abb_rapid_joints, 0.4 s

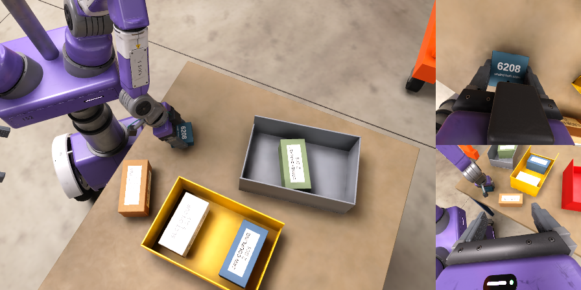R joints -10 11 -5 101 33 60 86, 445 -46 336, 13 75 -65, 99 -13 5, 94. L joints 9 29 -4 133 -87 38 146, 355 319 19, 8 38 -92, 98 -20 0, 70. Torso joints 203. Camera 857 296 946, -42 12 -90, 32 95 -3
T_ROB_R: MoveAbsJ [-10.5,11.4,-4.9,100.9,33.2,60.5,85.6], vmax, fine, tool0;
T_ROB_R: g_MoveTo 94.0;
T_ROB_L: MoveAbsJ [9.0,28.6,-3.6,132.7,-86.9,38.4,146.1], vmax, fine, tool0;
T_ROB_L: g_MoveTo 69.6;
Set_torso [203.2];

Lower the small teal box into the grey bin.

T_ROB_L: MoveAbsJ [8.2,21.8,-1.9,132.9,-77.6,41.1,136.3], vmax, fine, tool0;
T_ROB_L: g_MoveTo 59.7;
